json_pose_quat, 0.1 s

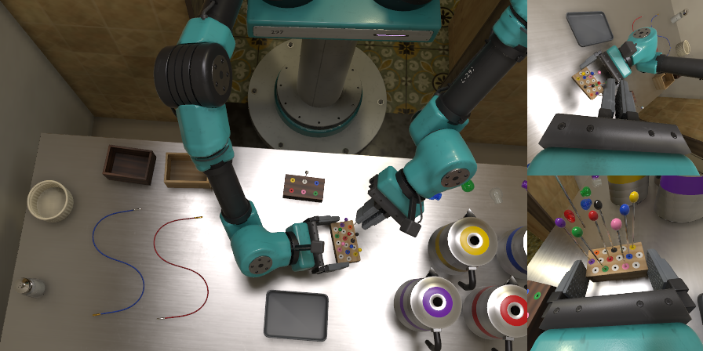R 691 -21 33, -18 92 -34, 98 19 0, 90. L 664 16 190, 42 -65 -63, -56 -74 38, 6. Camera 877 -163 1230, -27 -2 -96, -4 100 -1
{"right": {"position": [0.691, -0.021, 0.033], "rotation": [0.442, -0.519, -0.634, -0.365], "gripper": 0.090}, "left": {"position": [0.664, 0.016, 0.190], "rotation": [0.292, 0.877, -0.215, 0.314], "gripper": 0.006}}

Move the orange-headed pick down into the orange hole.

{"right": {"gripper": 0.082}, "left": {"position": [0.664, 0.016, 0.159], "rotation": [0.291, 0.878, -0.215, 0.313], "gripper": 0.004}}
